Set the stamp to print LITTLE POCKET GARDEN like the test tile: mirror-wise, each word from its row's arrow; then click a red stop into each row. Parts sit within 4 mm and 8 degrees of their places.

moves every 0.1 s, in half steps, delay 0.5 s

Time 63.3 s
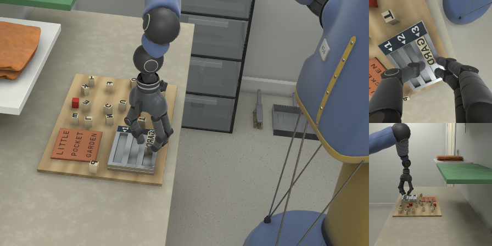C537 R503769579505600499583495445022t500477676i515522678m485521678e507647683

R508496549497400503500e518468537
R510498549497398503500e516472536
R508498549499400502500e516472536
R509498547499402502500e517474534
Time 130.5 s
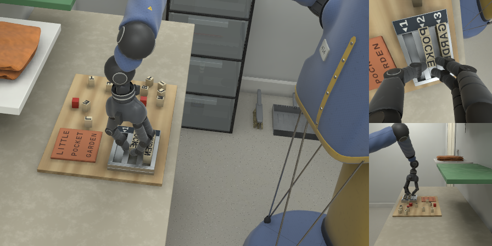C537 R492772575515599509592490463012t500481676i515519678m485512676e509644666

R503496499
R503484499
R502470501501498503500
R503464503499494502500i500500501m500503501
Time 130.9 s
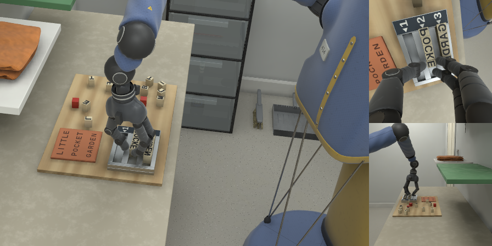C537 R492772575515599509592490463018t500478676i515521678m485516676e509644666

R505466506498486499500i500499500m500504501
R505478516496468499500t500499500m500505502
R507492525492446498500e511474520
R510498536489426496500e511470531
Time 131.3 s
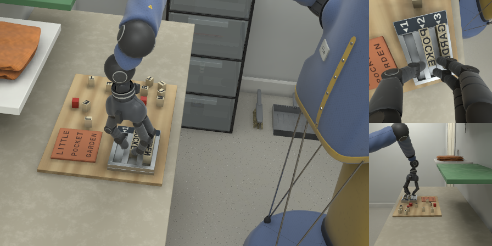C537 R492770575514599509592490463020t500477676i515524678m485516676e509644666

R510496543486410498500e513466538
R511496545486402498500m500501500e517464541
R510498547488400498500e517464539
R509498547489400501500e520464538
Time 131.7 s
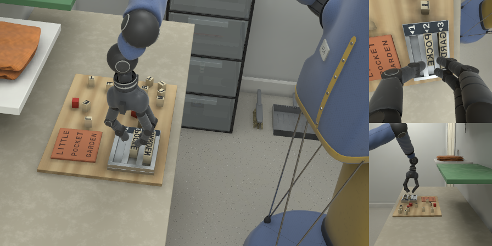C537 R493764578513599509597489480022t500477676i515523678m485520678e511639668

R509496547489400501500e520464538
R510498547490400499500e522466538
R510498547492400500500e523466534
R510498547493400502500e523468532
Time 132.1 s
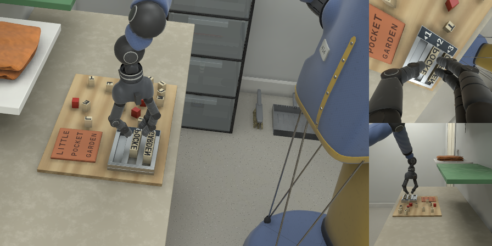C537 R495765587510599506588488545023t500476676i515523678m485522678e515631676

R510496547493400502500e523468532
R510500547493400502500e522470530
R511506545495402503500e515480532
R510512543497410503500e493514548
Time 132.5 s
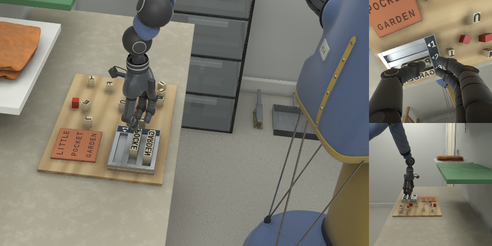C537 R496765597506600504535495594024t500476676i515523678m485522678e520622685

R508516536499422504500e473550567
R504514526499444502500e466560561
R503510516500466500500e474548542
R505502504500484500500e485528521
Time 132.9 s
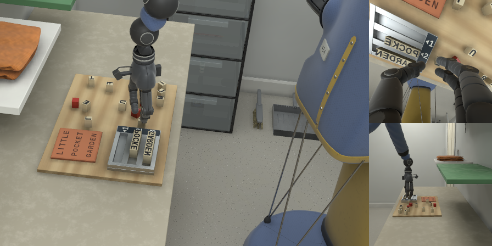C537 R498765607503600501463500593024t500476676i515523678m485522678e525614692

hold
hold
hold
R500506500502500501500e489516501
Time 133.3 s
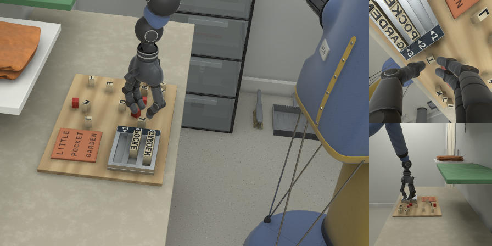C537 R499768615501600499423501564024t500476676i515523678m485522678e522620703

R500514500e482530503
R503520499e477538506
R503522499e478540504
R503518499501500503500e483530501
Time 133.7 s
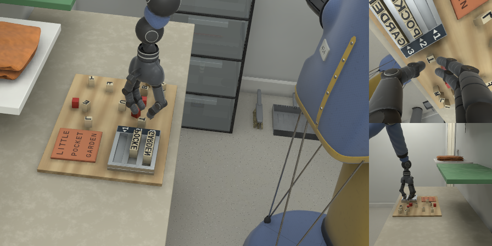C537 R499769615501600499420501560024t500476676i515523678m485522678e521623706

R503514499e490520499
Re494510498
R503500499500500500500
hold
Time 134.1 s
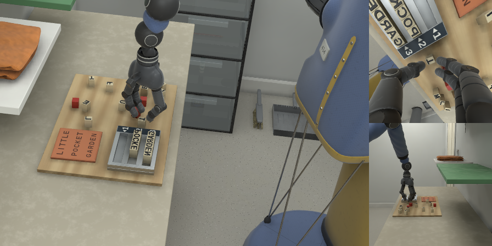C537 R499772615501600500420500560024t500476676i515523678m485522678e518628707

hold
Rt500504500i500495500m500496500
Rm500495500
Rt500504500i500495500
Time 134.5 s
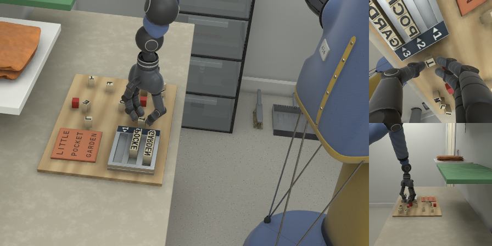C537 R499775615500600501420499560024t500476676i515523678m485522678e516631706

Ri500498499m500499499
Rt500504498i500496498m500498499
Rt500507497i500494497m500496498
R503496499i500494498
R503482499i500493498
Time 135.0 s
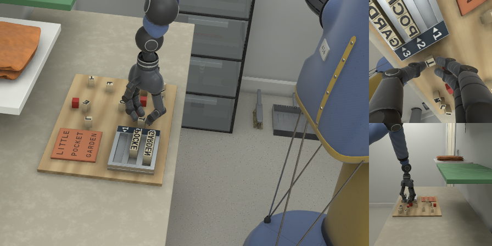C537 R499775615500600501420500560018t500479676i515520678m485519678e516632707

R503462499m500498500
R501444496500506500500
R500438492500514500500e519470506
R499454483501530498500
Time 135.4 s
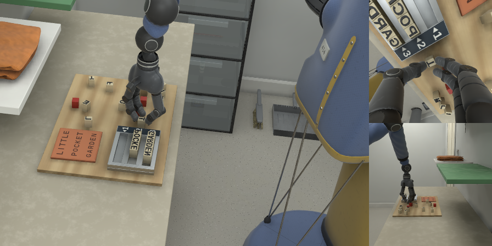C537 R499775615500600501420500560014t500481676i515519678m485516677e516632707

R498472472501550496500
R495490461500572494500
R493498454500586494500e477532474
R492498451502592494500e477532468
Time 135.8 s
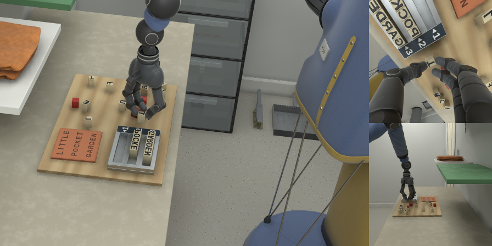C537 R499768615500600500421500561012t500482675i515519678m485513676e518628708

R493498450504594495500e475536467
R495498450504594495500e475540467
R495498450506594495500e477540468
R494498452506596494500e477540466
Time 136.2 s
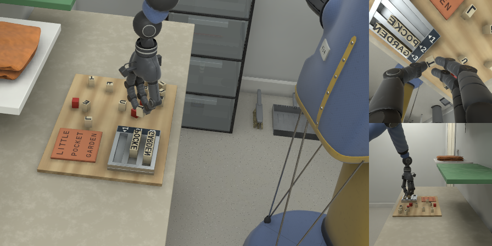C537 R498762609503600500447501585012t500482675i515519678m485513676e518628706

R493498450508596494500
R493498450508594494500
R495498450510594495500
R492498451510594495500e483538461
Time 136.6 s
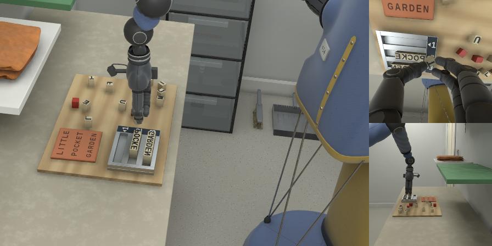C537 R496762599507600500512499599012t500482675i515519678m485513676e513634699

R492498451511594493500e485536460
R494498452513592493500
R496502453513588493500e491528455
R495504455513582493500e503494449
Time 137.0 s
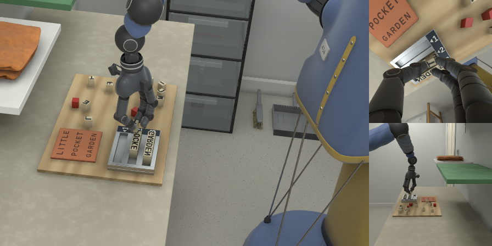C537 R494762589512599499573492568012t500482675i515519678m485513676e509642691

R495504461512572495500e509482450
R498502472509554497500e504494466
R499502483506534500500e497512482
R499500491502516501500e496512492
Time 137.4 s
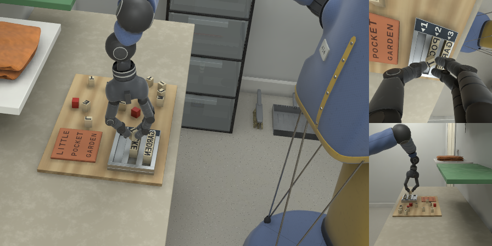C537 R492762579516599499599484505012t500482675i515519678m485513676e506650683

hold
hold
R503498499500500500500
R503498499
